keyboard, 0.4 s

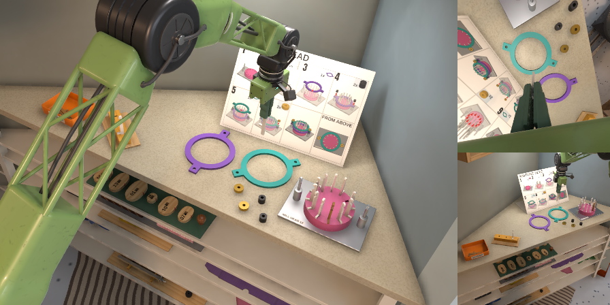R 142 814 981, 0 100 0, -65 0 -76, 4. Camera 1004, 4 70 72, 100 -5 0

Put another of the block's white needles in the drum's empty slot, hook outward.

> a24 w25 q2 x4
